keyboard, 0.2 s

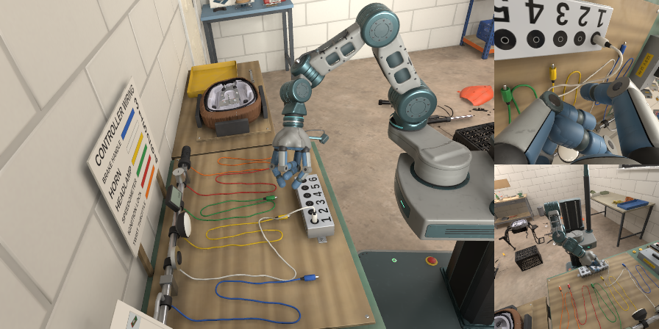R 38 667 777, -17 79 -59, -53 -58 -62, 0, tips 0 18 133, 20 0 157, 0 -20 97, -20 0 157. Base. Camera 790, -7 60 80, 99 12 0

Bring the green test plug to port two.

> a25 r1 w18 i6 e9 l5
